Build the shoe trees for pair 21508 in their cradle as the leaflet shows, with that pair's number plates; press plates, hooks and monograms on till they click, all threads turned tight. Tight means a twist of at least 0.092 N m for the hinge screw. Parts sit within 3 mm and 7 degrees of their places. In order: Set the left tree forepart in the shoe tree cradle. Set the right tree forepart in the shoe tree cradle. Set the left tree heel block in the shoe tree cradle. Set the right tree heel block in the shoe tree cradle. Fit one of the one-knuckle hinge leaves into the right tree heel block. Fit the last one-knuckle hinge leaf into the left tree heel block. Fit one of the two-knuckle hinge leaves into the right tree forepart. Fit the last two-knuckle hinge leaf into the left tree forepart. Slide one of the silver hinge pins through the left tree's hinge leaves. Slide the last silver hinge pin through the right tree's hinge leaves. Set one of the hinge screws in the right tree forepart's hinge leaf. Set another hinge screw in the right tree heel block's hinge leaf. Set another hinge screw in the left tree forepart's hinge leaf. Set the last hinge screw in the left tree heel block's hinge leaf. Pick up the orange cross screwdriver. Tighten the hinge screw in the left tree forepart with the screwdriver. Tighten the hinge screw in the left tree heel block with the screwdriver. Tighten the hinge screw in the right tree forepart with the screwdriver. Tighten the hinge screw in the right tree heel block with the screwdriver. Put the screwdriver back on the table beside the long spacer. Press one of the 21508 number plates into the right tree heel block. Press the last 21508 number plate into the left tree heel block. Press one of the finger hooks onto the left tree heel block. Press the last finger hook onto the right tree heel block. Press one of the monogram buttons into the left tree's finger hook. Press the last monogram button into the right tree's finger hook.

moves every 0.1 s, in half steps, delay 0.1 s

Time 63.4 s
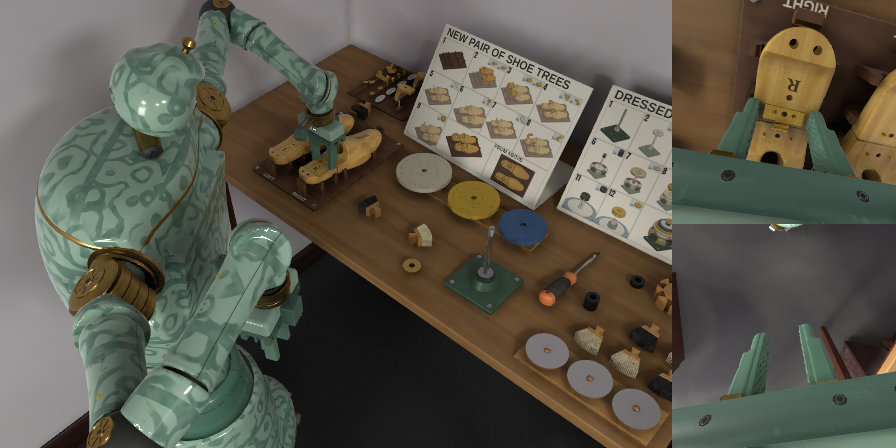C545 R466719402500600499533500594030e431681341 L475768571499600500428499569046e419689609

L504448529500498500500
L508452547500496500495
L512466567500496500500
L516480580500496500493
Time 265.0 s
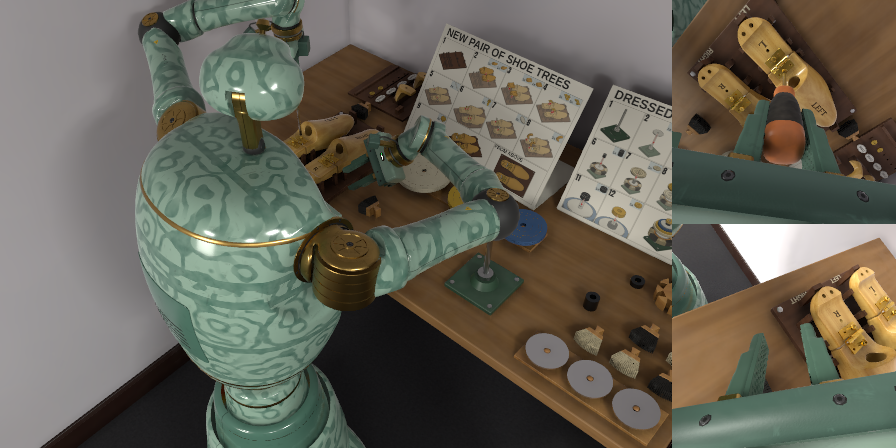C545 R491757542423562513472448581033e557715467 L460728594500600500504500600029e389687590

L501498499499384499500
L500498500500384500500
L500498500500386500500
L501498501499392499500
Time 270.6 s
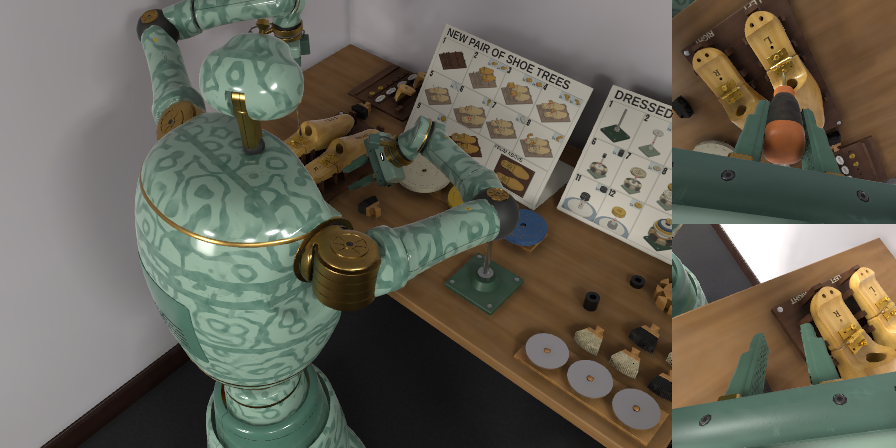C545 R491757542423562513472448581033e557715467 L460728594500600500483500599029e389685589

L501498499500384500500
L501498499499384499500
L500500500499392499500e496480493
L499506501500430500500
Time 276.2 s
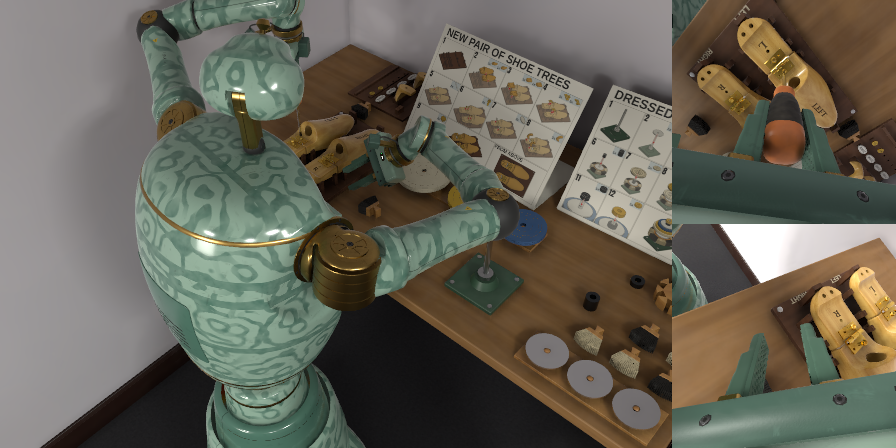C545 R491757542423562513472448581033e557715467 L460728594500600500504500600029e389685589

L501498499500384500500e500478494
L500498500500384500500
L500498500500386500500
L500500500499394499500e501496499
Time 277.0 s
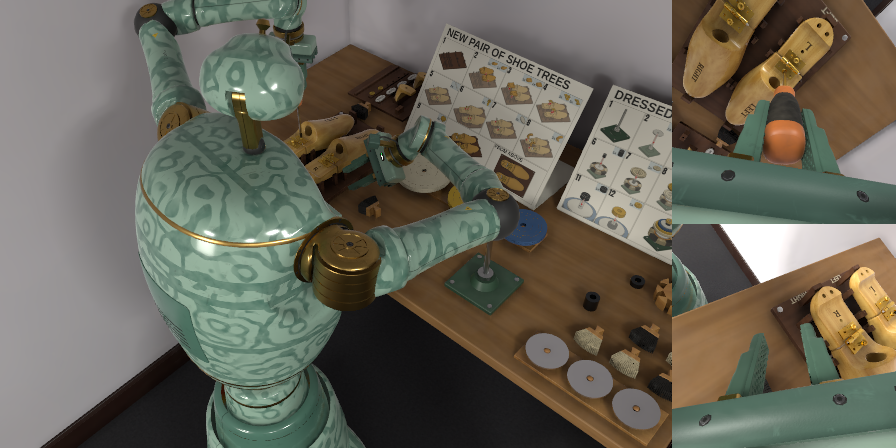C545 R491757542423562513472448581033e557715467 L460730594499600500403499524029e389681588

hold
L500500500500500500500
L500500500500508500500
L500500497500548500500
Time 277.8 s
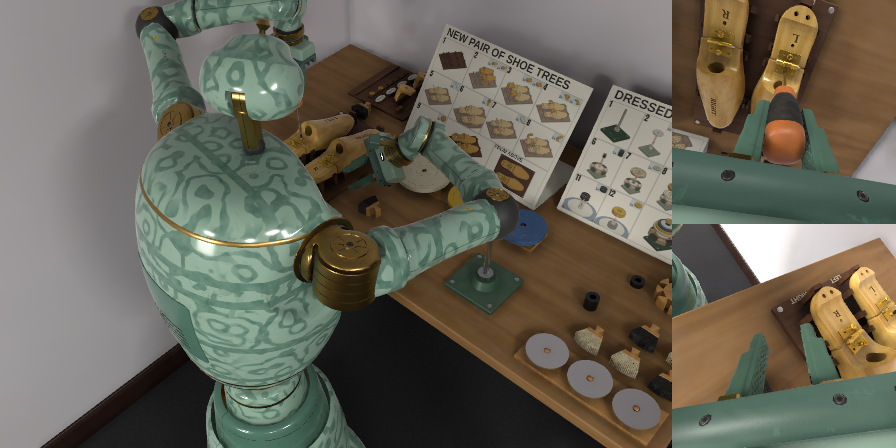C545 R491757542423562513472448581033e557715467 L460730594500600500431500572029e389684589

L499500499500616500500
L499500499500592500500
L499500499500568500500
L499500499500554500500
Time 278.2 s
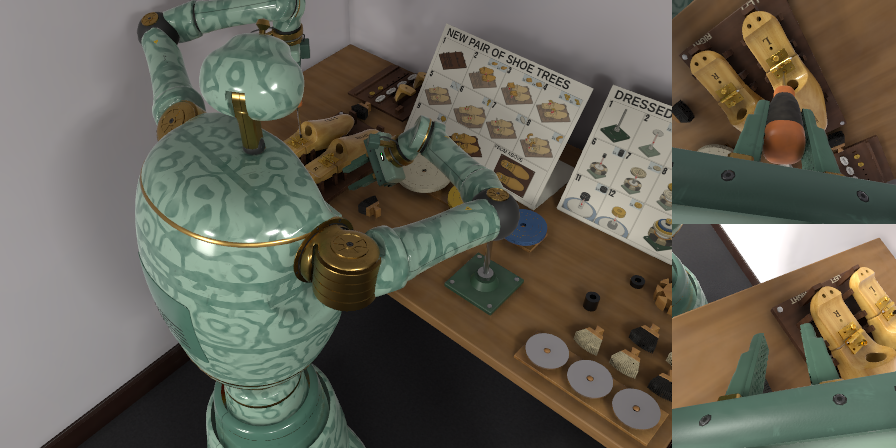C545 R491757542423562513472448581033e557715467 L460730594500600500503500600029e389687589

L499500499500552500500
L499500499500552500500
L499500499500552500500
L499500499500552500500
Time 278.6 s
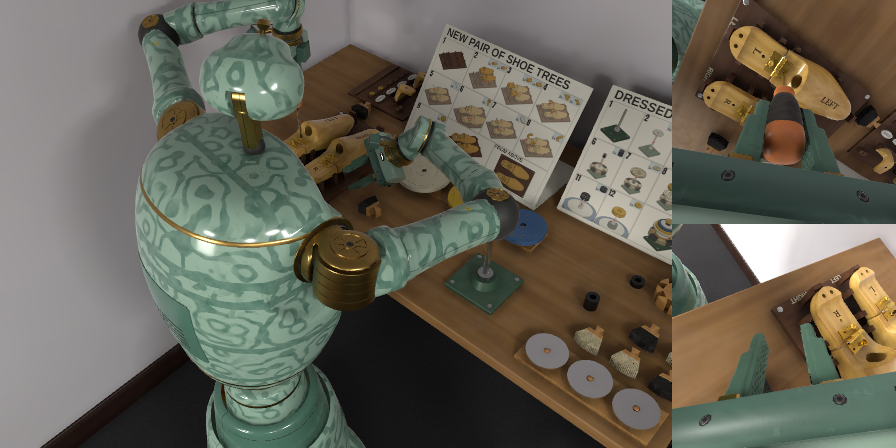C545 R491757542423562513472448581033e557715467 L460730594500600501542499591029e389688590

L500502500499552501500
L500502500499552501500
L499502499500552500500e499498499
L499502499500554500500
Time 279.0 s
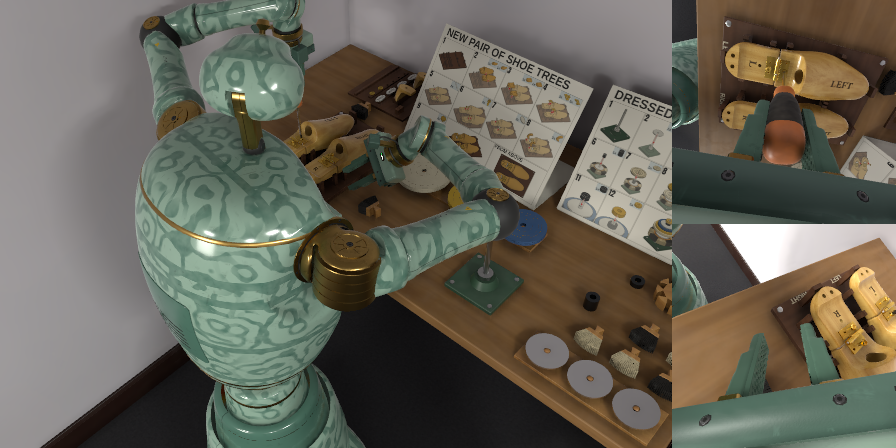C545 R491757542423562513472448581033e557715467 L460730594500600500573500569029e389690590

L499502499500552500500
L500502500499552501500
L500502500499552501500
L499502499500540500500
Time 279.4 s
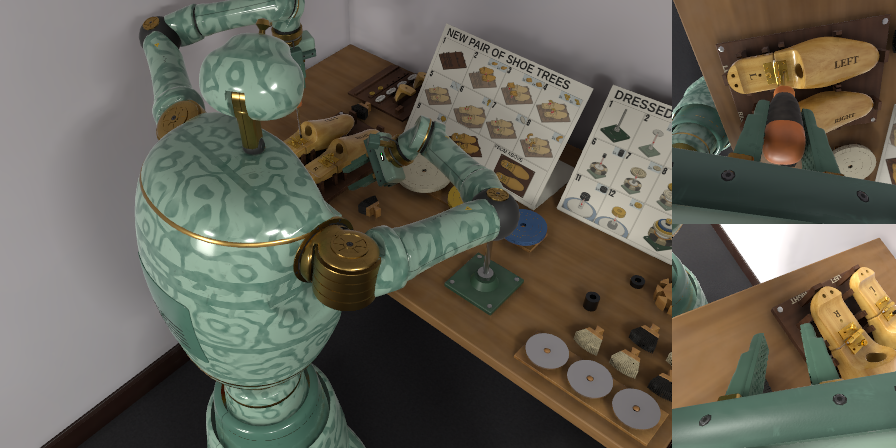C545 R491757542423562513472448581033e557715467 L459730594500600500593500536029e389690590

L499502499500526500500
L499502499499518499500
L500498500500494500500
hold
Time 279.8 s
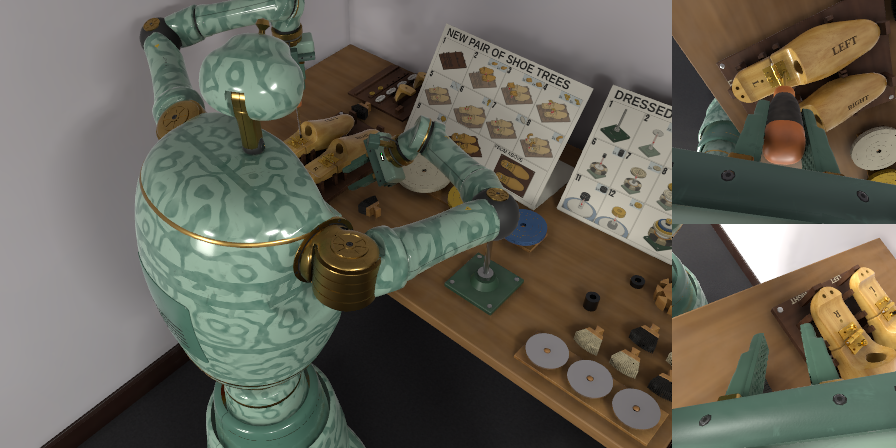C545 R491757542423562513472448581033e557715467 L459730594500600500599500515029e389691590

hold
hold
hold
L499496499
L499494499
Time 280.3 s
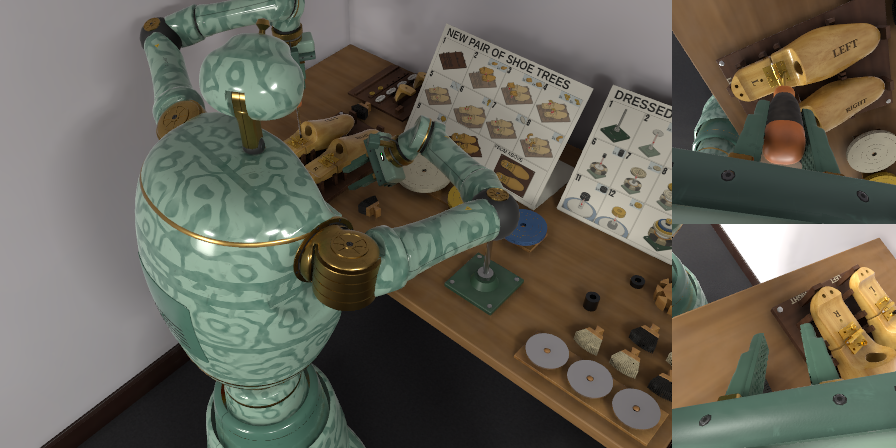C545 R491757542423562513472448581033e557715467 L459730594500600500598500520029e389690590

L499492499
L501492499
L501494499
L499496499
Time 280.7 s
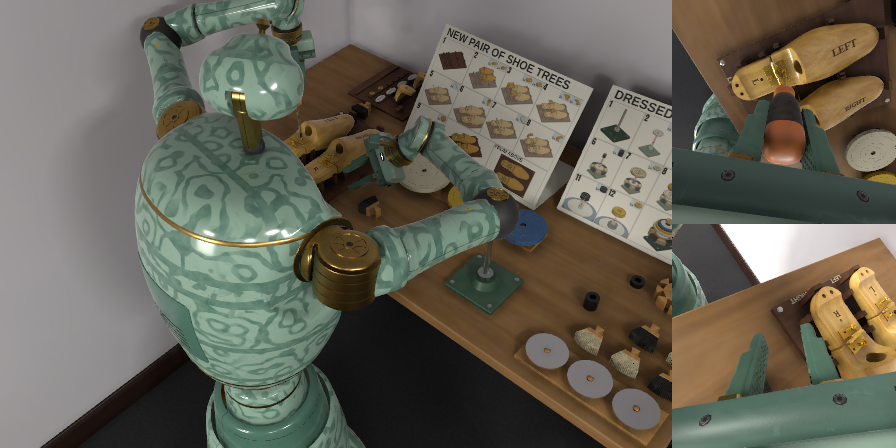C545 R491757542423562513472448581033e557715467 L460729594500600500598500520029e389690590

hold
hold
L500490500
L500484500500496500500
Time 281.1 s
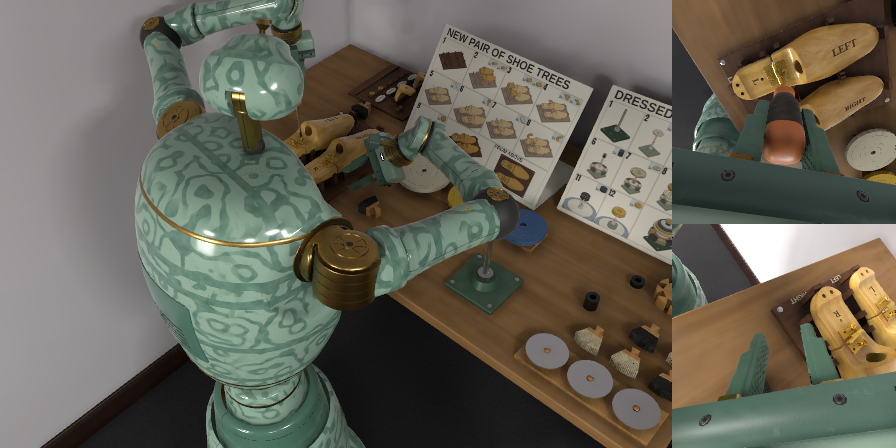C545 R491757542423562513472448581033e557715467 L459729594500600500598500520029e389690590

L499486499500482500500
L497494497500464500500
L496498496500444500500
L495498494500430500500
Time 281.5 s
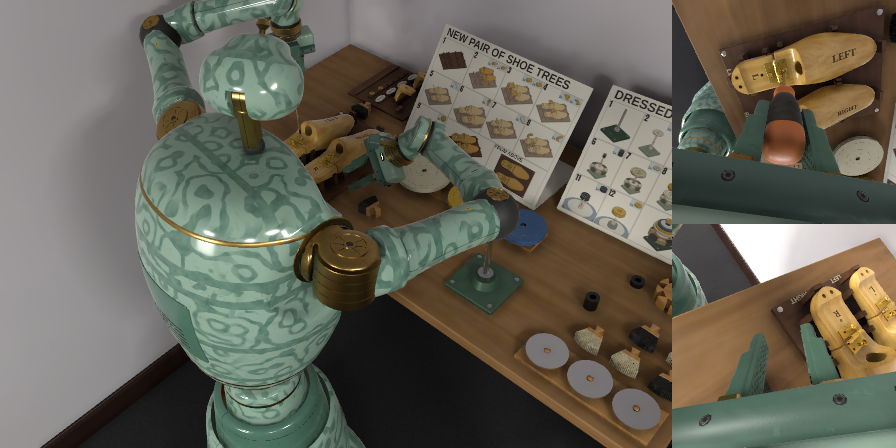C545 R491757542423562513472448581033e557715467 L459727594500600501593500538029e389689590

L495498494500422500500
L496498493500420500500
L496498493499418501500
L495498494497418500500
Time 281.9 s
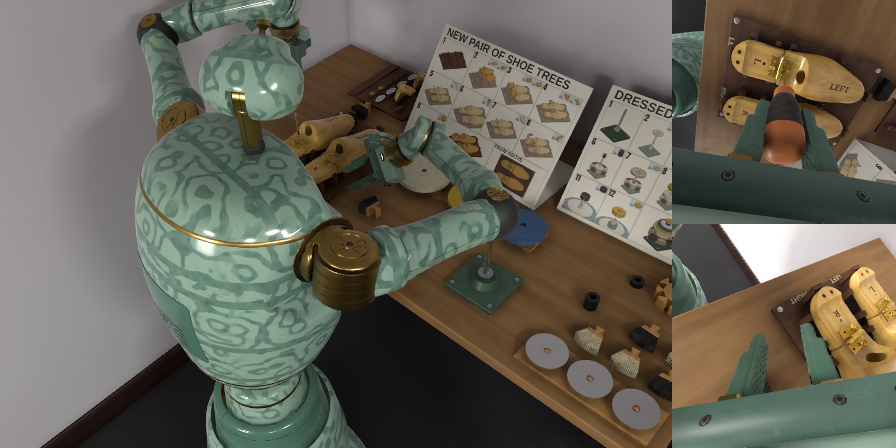C545 R491757542423562513472448581033e557715467 L458727593499600501557500582029e388687589

L495496494499416499500
L493496493500416500500
L493498493500416500500
L495498494500418500500
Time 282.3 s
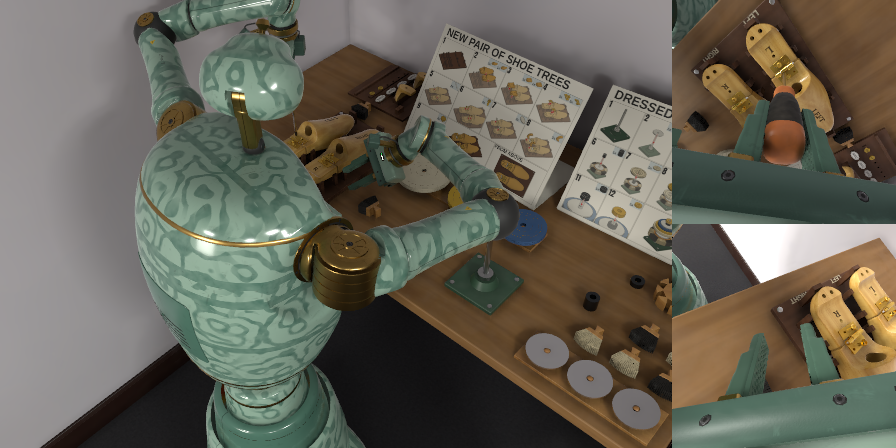C545 R491757542423562513472448581033e557715467 L457726592499600500500500600029e387686589

L495498494500416500500e495486494
L496496493500416500500
L496496493500418500500
L495498494500418500500
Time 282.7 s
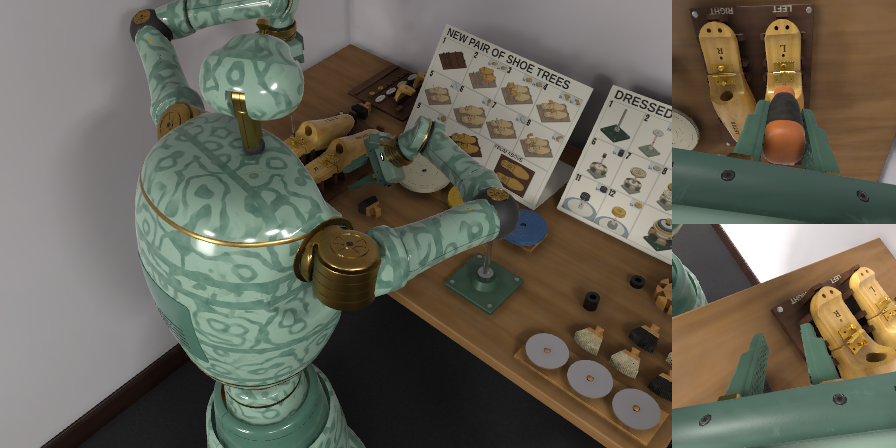C545 R491757542423562513472448581033e557715467 L456726590499600500442500582029e386684588

L495498494500420500500
L495498494499426499500
L496498496499440499500
L497498497500456500500
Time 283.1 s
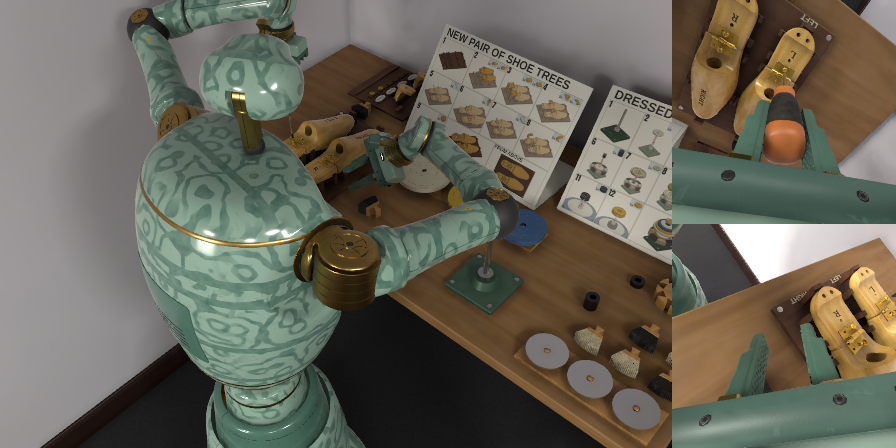C545 R491757542423562513472448581033e557715467 L455726589500600499408500538029e385683587

L499498499500476500500e501504501
hold
L499498499
hold
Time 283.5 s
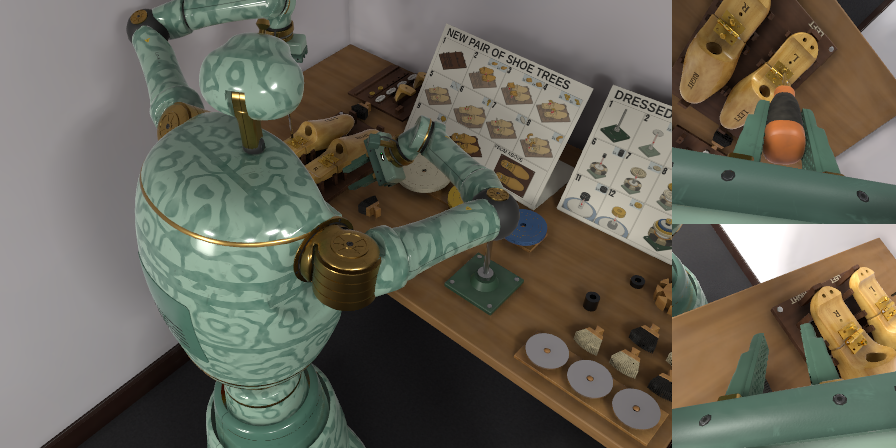C545 R491757542423562513472448581033e557715467 L455726589500600499403500524029e384683587

hold
hold
hold
L501498499
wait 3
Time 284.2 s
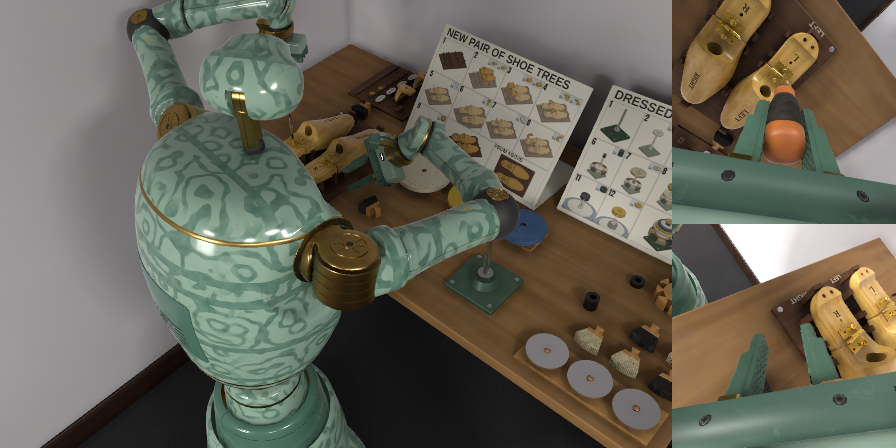C545 R491757542423562513472448581033e557715467 L455726589500600499403500524029e385683587

L499506499503500500500
L499514499
L499514499
L499512499500508500500
L500506500500548500500
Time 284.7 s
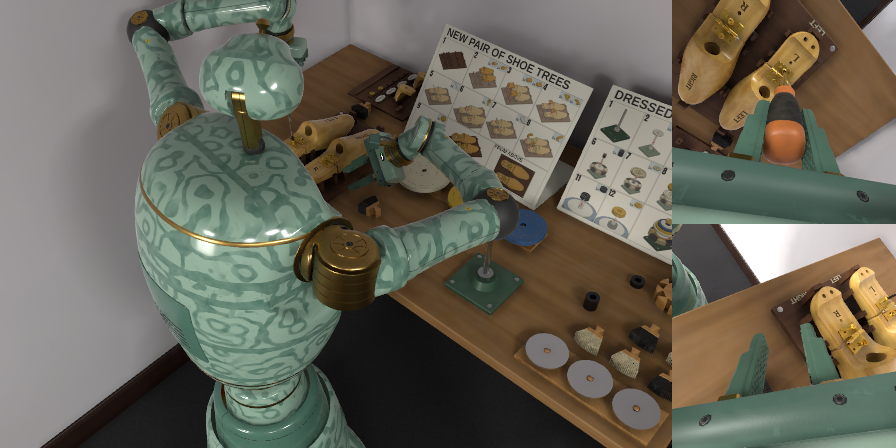C545 R491757542423562513472448581033e557715467 L455728589500600500403499524029e384684587

L500506500500592500500
L499506501499616501500
L497506500500622500500
L499506499500620500500
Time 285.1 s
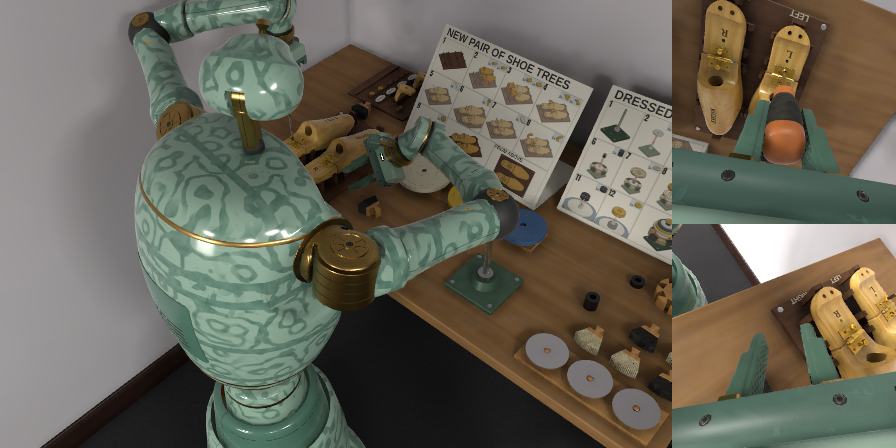C545 R491757542423562513472448581033e557715467 L455728589499600500430499572029e385686588

L499504499501620501500
L500504500501620501500
L500504500500620500500
L500504500500620500500
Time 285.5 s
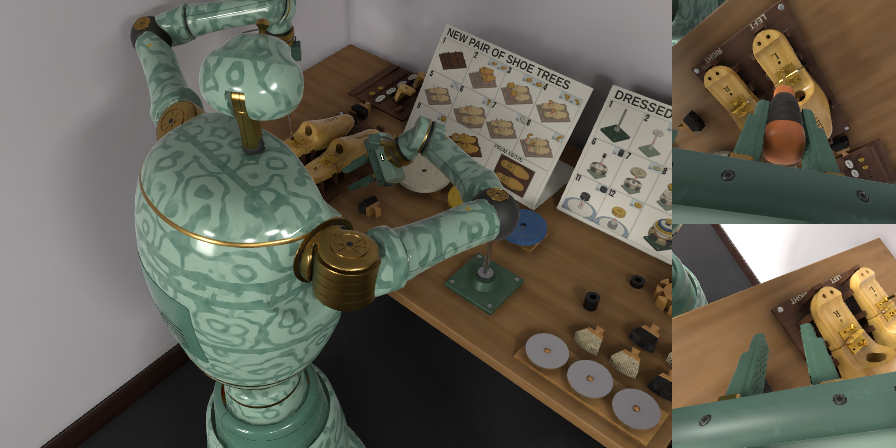C545 R491757542423562513472448581033e557715467 L455728589499600501510499600029e385689588

L499504499500620500500e500506500
L499504499500620500500
L499504499500620500500
L500504500500620500500
